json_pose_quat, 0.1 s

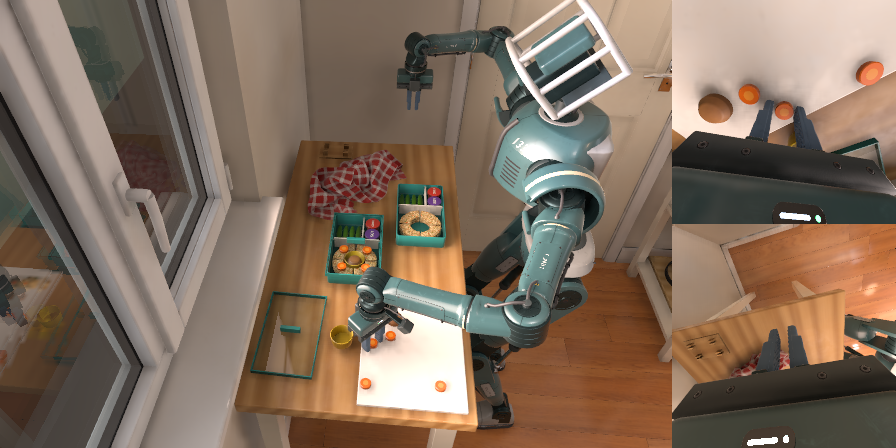R 359 -401 154, -1 -1 -100, -100 1 1, 13. L 449 424 23, 0 -1 -100, 71 70 -1, 29. Base. Camera 438 1136 1099, 9 -71 -70, -100 -10 -3
{"right": {"position": [0.359, -0.401, 0.154], "rotation": [0.004, 0.702, -0.712, 0.000], "gripper": 0.013}, "left": {"position": [0.449, 0.424, 0.023], "rotation": [0.001, -0.388, -0.922, 0.004], "gripper": 0.029}, "base": [0.000, 0.000, 0.000]}

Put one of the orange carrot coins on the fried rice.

{"left": {"position": [0.450, 0.424, 0.023], "rotation": [0.000, -0.388, -0.922, 0.003], "gripper": 0.026}}
